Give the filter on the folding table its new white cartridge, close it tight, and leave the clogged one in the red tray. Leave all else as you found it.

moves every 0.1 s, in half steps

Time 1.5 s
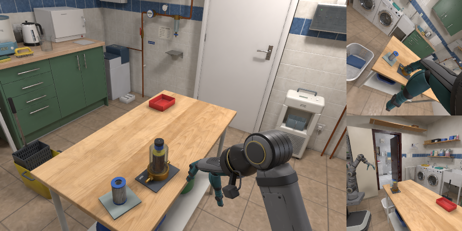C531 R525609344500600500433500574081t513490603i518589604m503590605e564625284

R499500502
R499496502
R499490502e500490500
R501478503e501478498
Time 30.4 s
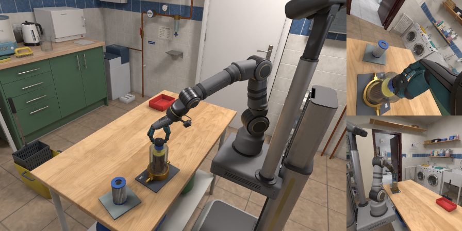C531 R493639430501600501401501486032t513517604i518562605m503561605e587570468

R501498503498406499500
R501498503497406501500
R499498502496398498500
R500498500496386498500
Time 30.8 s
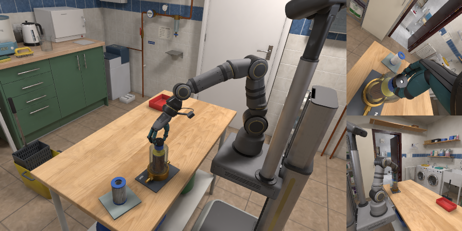C531 R493639431500600502421501439032t513517604i518562605m503562605e584570471

R500496500496378498500e413534547
R500496500496374498500
R500496500496374498500
R502498501498376499500
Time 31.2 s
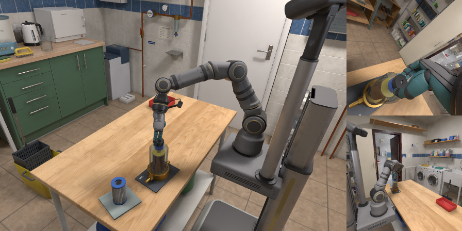C531 R493639431500600500496500400032t513516604i518561605m503561605e567578479

R502498501498376499500
R501498503501380498500
R501498503501412498500
R501498503501454498500
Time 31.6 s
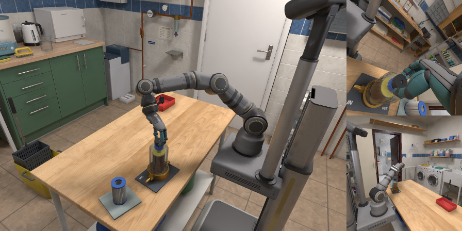C531 R493639431500600500558500419032t513516604i518561605m503561605e550593476

Rt501512498i499492498
Rt501509499i500493499m500498500
R504498502500500500500
Ri500493499
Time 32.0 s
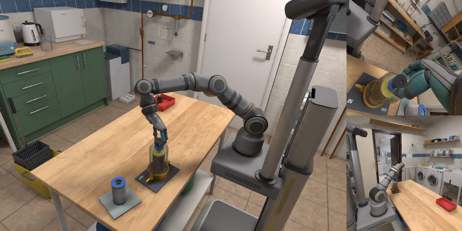C531 R493639431500600500560500420033t513516605i518561605m503561605e548595475

Rt501510498m500497499
R501498503
R501498503500502500500t500504500i500497500m500499500
R501498503500506500500t500499500i500501500m500501500
R501498503500510500500i500501500m500501500
R499498502500514500500t500498500i500502500m500502500
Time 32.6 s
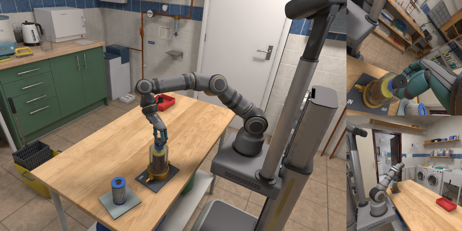C531 R493638431500600500558500419036t513514605i518563606m503562605e549594476

R500498500500542500500t500498500i500502500m500503500
R500498500500578500500t500495500i500505500m500505500
R504498502500608500500t500496500m500505500
R503498504500618500500t500498500
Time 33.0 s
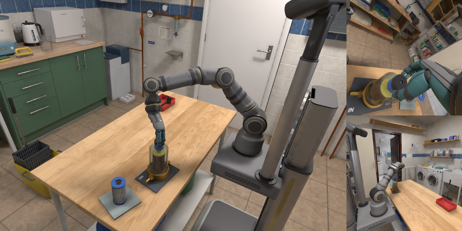C531 R493638430500600500522500402044t513510605i518567606m503567605e558585480

R501498503499622502500
R499498502499622502500
R501498503499622502500
R501500503500620500500
